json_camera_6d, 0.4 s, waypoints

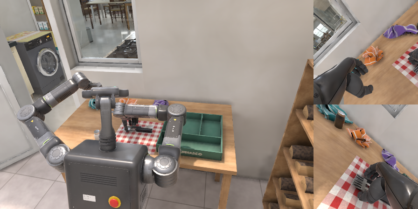R -173 139 1343, 6 84 53, 23 -53 81, 54, tips 15 13 125, 21 81 126, 4 81 125, -12 81 121, -27 84 109. L -347 -19 1353, 7 84 53, -37 52 -77, 40, tips 15 -19 125, 21 -74 125, 4 -74 125, -12 -75 122, -28 -77 110. Base. Camera 1605, -6 -84 -53
{"right": {"position": [-0.173, 0.139, 1.343], "rotation": [-0.970, -0.076, 0.230, 0.235, -0.530, 0.815], "gripper": 0.054, "thumb": [0.015, 0.013, 0.125], "index": [0.021, 0.081, 0.126], "middle": [0.004, 0.081, 0.125], "ring": [-0.012, 0.081, 0.121], "little": [-0.027, 0.084, 0.109]}, "left": {"position": [-0.347, -0.019, 1.353], "rotation": [0.927, 0.145, -0.345, -0.368, 0.518, -0.772], "gripper": 0.040, "thumb": [0.015, -0.019, 0.125], "index": [0.021, -0.074, 0.125], "middle": [0.004, -0.074, 0.125], "ring": [-0.012, -0.075, 0.122], "little": [-0.028, -0.077, 0.110]}, "base": [0.000, 0.000, 0.000]}

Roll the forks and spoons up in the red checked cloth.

{"right": {"position": [-0.173, 0.124, 1.333], "rotation": [-0.970, -0.076, 0.231, 0.235, -0.531, 0.814], "gripper": 0.046, "thumb": [0.015, 0.017, 0.125], "index": [0.021, 0.075, 0.126], "middle": [0.004, 0.077, 0.125], "ring": [-0.012, 0.077, 0.121], "little": [-0.027, 0.079, 0.109]}, "left": {"position": [-0.347, -0.019, 1.352], "rotation": [0.928, 0.146, -0.344, -0.368, 0.520, -0.771], "gripper": 0.040, "thumb": [0.015, -0.019, 0.125], "index": [0.021, -0.074, 0.125], "middle": [0.004, -0.074, 0.125], "ring": [-0.012, -0.075, 0.122], "little": [-0.028, -0.077, 0.110]}, "base": [0.000, 0.000, 0.000]}
